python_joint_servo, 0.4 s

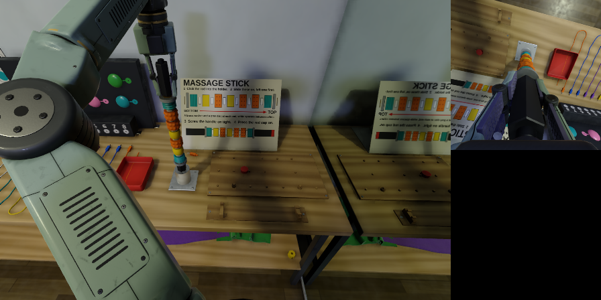R joints -63 116 77 62 72 113 -27, 730 277 370, 0 0 -100, -38 93 0, 27. Torso joints 617. Base. Head 11 42. Camera 238 17 624, 73 15 -67, 20 -98 0
arm.servo_j([-1.108, 2.019, 1.346, 1.079, 1.255, 1.964, -0.473])
arm.gripper.move(0.027)
torso.move(0.617)
base.move(0.000, 0.000, 0.000)
head.move(0.201, 0.728)

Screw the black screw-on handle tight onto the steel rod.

arm.servo_j([-1.100, 1.981, 1.288, 1.084, 1.313, 1.997, 0.356])
arm.gripper.move(0.000)
head.move(0.199, 0.728)
